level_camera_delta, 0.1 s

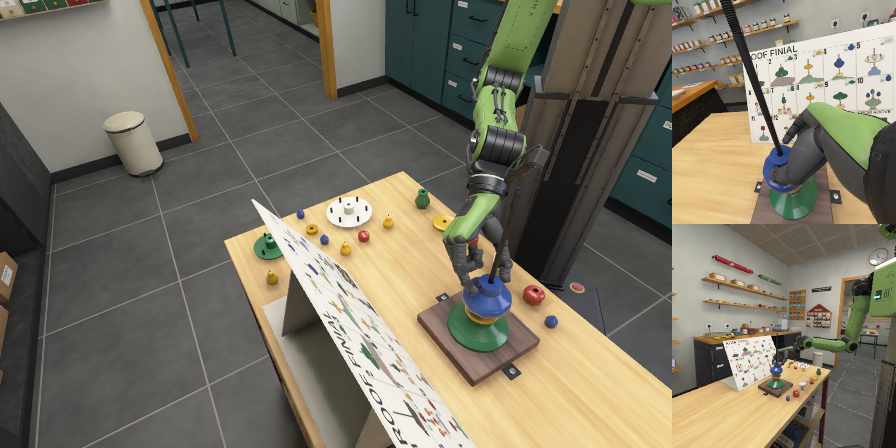R 202 486 381, 26 72 -65, -93 0 -37, 27, tips 15 18 125, 15 76 125, 6 43 74, -10 40 66. Camera 1403, -5 67 74, 100 8 0

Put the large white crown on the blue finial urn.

R494485516499502500499t501499500i500500500m500500499r500500500
